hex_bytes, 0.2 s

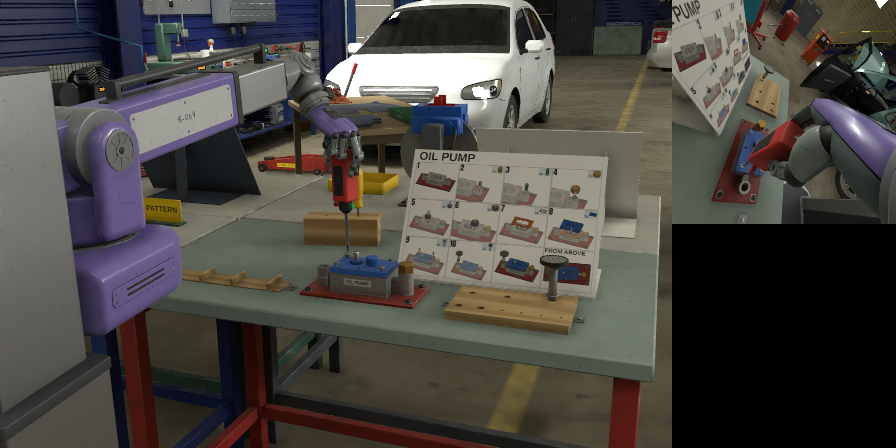R 9 305 1540, 1 100 -2, 77 -2 -64, 36, tips 13 20 122, 23 71 123, 5 71 123, -8 29 64, -17 31 56. Base. Camera 563, -1 27 96, 100 3 0

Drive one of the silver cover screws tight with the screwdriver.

7FF806810800800800C5A800800800800800800800800800800800800800800800800800800
